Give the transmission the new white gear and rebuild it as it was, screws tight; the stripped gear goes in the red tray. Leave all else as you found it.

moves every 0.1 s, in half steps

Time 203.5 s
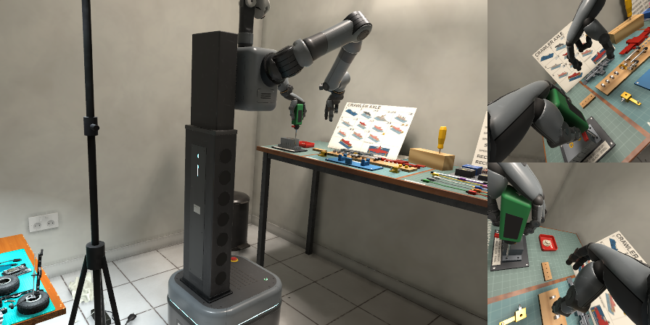C512 R614534713501600501511499599075t517501624i528592624m506592625r487540566e604439612 L574536727507600498413505450036t517482623i526430625m506430625r484413621e474472762

L502504499
L502510499
L499516498
L499518498
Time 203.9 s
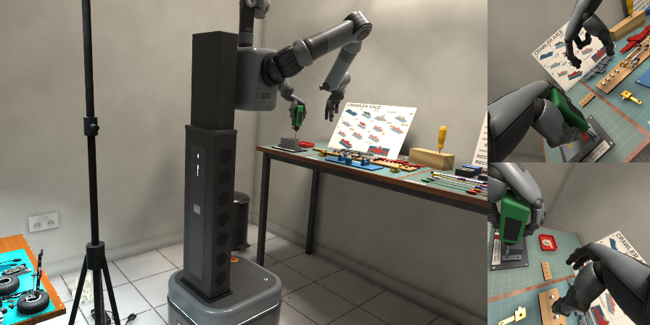C512 R615534713501600501511499599075t517501624i528592624m506592625r487540566e604439612 L574539727506600499414505449036t517482623i526430625m506430625r484413621e475473762

L499516498
L500510500
hold
hold
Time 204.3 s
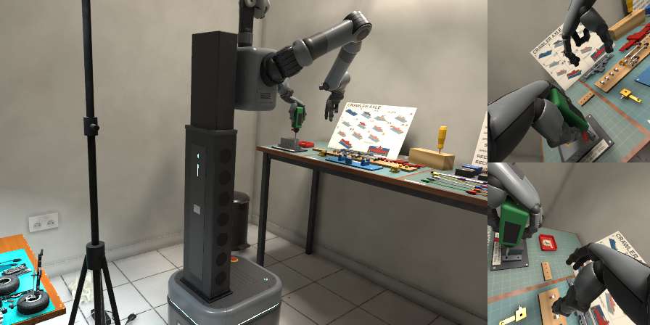C512 R614533713501600501511499599075t517501624i528592624m506592625r487540566e604439612 L574541727506600499414505450036t517482623i526430625m506430625r484413621e476474762

hold
hold
L500506500
hold
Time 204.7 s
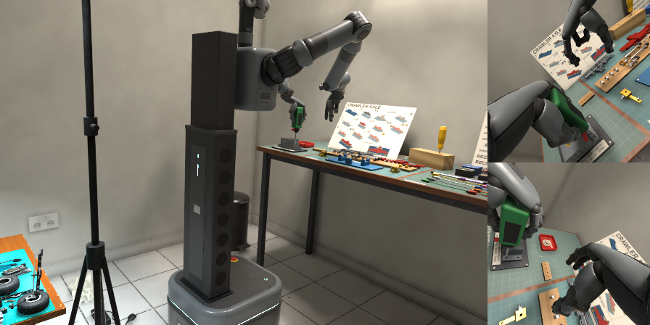C512 R614534713501600501511499599075t517501624i528592624m506592625r487540566e604439612 L574541727506600499414505449036t517482623i526430625m506430625r484413621e476474762

hold
L498506501
L498506501
hold
hold
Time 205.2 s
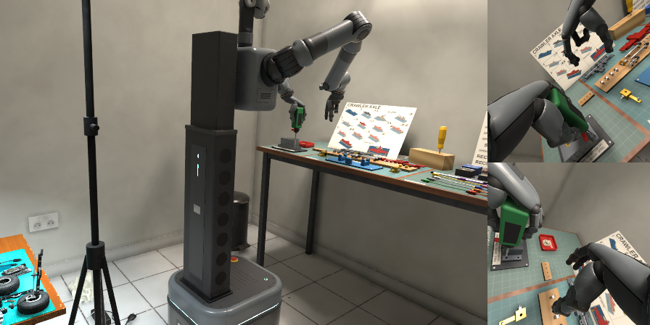C512 R614533713501600501511499599075t517501624i528592624m506592625r487540566e604439612 L574541727506600499414505450036t517482623i526430625m506430625r484413621e476474762

L498508501
hold
hold
hold
L500510500
hold
L498510501
hold
hold
hold
L498512501
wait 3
L500514503
hold
hold
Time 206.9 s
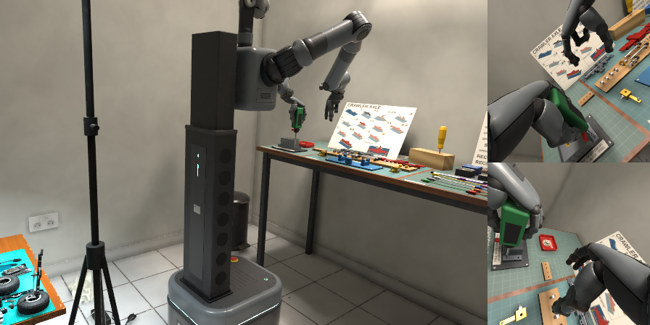C512 R614533713501600501511499599075t517501624i528592624m506592625r487540566e604439612 L574541727507600499414505450036t517482623i526430624m506430624r484413621e476474762

L498514501
hold
hold
L498516501
hold
hold
L500518503
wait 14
L498518501
hold
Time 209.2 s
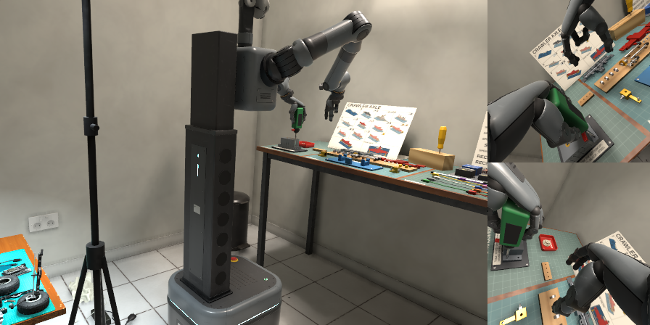C512 R614533713501600501511499599075t517501624i528592624m506592625r487540566e604439612 L574541727507600499414505450036t517482623i526430624m506430624r484413621e476475762

hold
L497508502
L497500502500498500500
L498492501
L498486501
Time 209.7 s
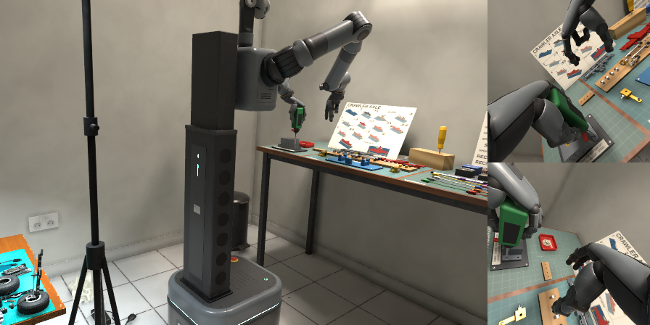C512 R615534713500600501511499599075t517501624i528592624m506592625r487540566e604439612 L574541727506600499414505449036t517482623i526430624m506430625r484413621e476474762

R497498500
L500486500
hold
hold
L500492500
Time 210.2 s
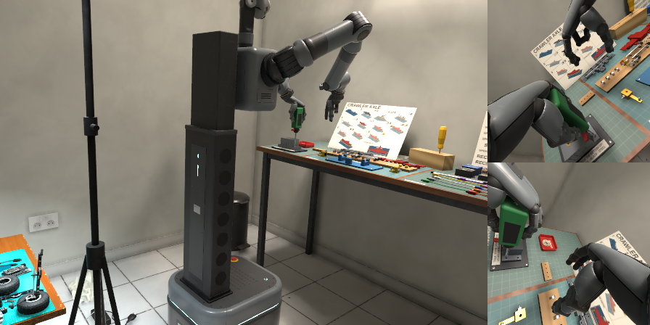C512 R614534713500600501511499599075t517501624i528592624m506592625r487540566e604439612 L574541727506600499414505449036t517482623i526430625m506430625r484413621e476474762

L498496501
L497494500
L497490500
L499488498
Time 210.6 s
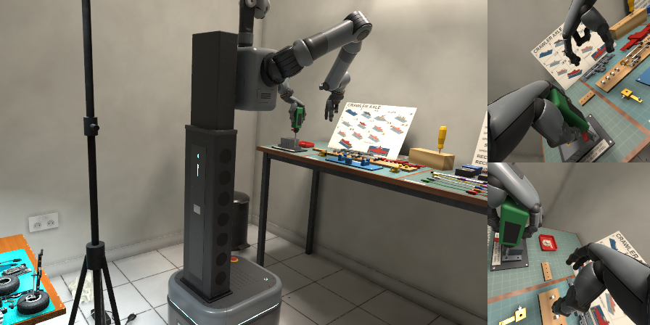C512 R614533713500600501511499599075t517501624i528592624m506592625r487540566e604439612 L574541727506600499414505449036t517482623i526430625m506430625r484413621e475474762

hold
hold
hold
hold
